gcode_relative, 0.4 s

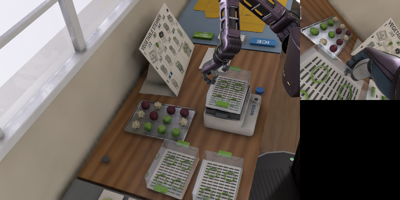R 405 -44 165, -16 0 -99, 92 -37 -15, 0, tips 13 34 104, 20 44 105, 5 44 105, -8 36 47, -18 35 43. Base. Camera 539 998 1057, 9 -73 -67, -99 -1 -13

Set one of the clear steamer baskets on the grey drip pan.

G91 G1 X0.0 Y1.2 Z-9.9 A2.2 B1.3 C0.0 S0.0
